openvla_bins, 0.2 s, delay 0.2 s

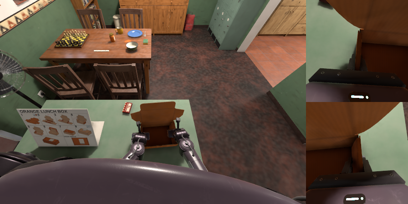R 147 210 850, -5 8 100, 100 -7 5, 28. L -83 235 845, -4 11 99, 100 -7 5, 9. Base. Camera 850, 0 -57 -82

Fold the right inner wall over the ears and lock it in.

129 127 128 128 128 129 14 128 128 128 128 128 128 13 128 128 128
